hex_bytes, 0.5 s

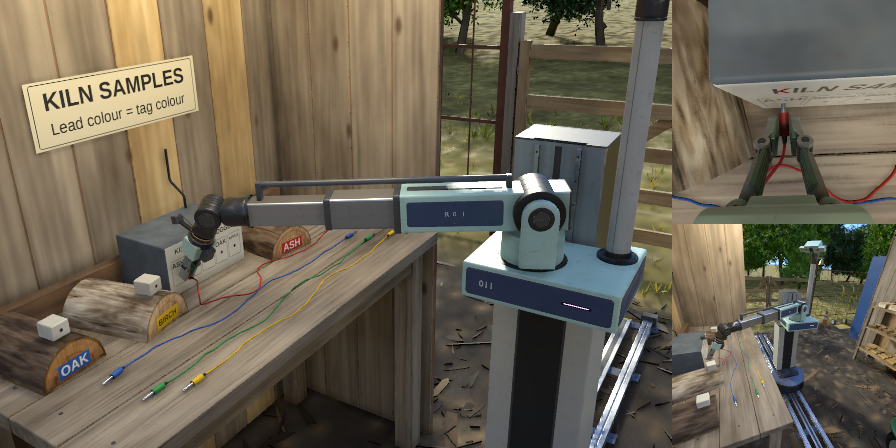R -426 747 1550, -42 86 29, 57 0 82, 13. Base. Camera 1680, -1 37 93, 100 4 0

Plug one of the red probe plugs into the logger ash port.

8427FF824800800800FFF800800800
